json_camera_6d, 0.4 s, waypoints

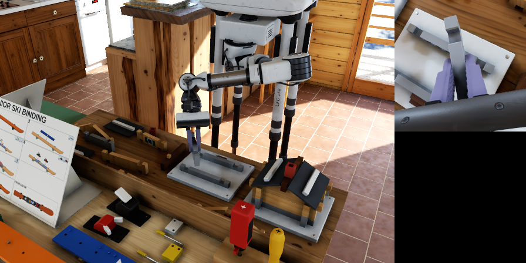R -8 56 1187, 8 99 -13, -99 6 -12, 15. Base. Camera 750, 0 -86 -52
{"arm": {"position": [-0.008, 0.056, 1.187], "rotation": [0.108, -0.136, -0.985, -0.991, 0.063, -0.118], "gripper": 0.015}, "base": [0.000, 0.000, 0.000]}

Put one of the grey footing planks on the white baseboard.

{"arm": {"position": [0.062, 0.077, 1.157], "rotation": [-0.231, -0.156, -0.960, -0.952, -0.167, 0.257], "gripper": 0.000}, "base": [0.000, 0.000, 0.000]}
